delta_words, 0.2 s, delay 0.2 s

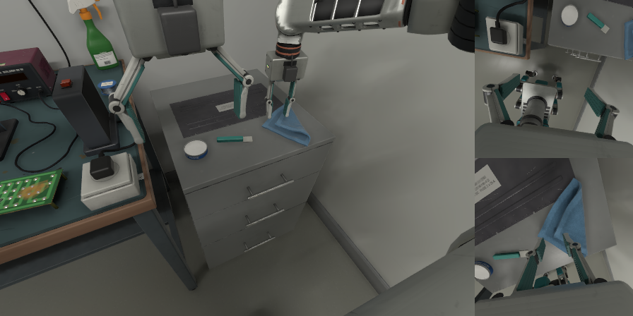R 132 399 579, 0 100 -1, 99 0 16, 45. L -69 207 260, 0 100 0, 92 0 38, 144. Camera 1225, 0 73 68, 100 0 0

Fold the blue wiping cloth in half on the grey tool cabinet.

R down 2 away 1 tipaway 1 L down 1 tipaway 0
